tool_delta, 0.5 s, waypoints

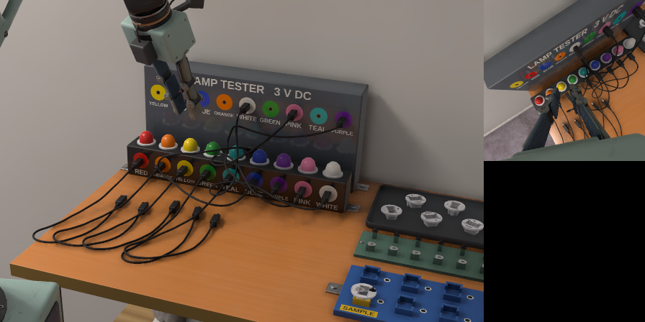R -85 449 1194, 25 90 34, 79 1 -61, 24. Camera 610, 1 42 91, 100 -2 0

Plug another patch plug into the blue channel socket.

R465535500477500547500
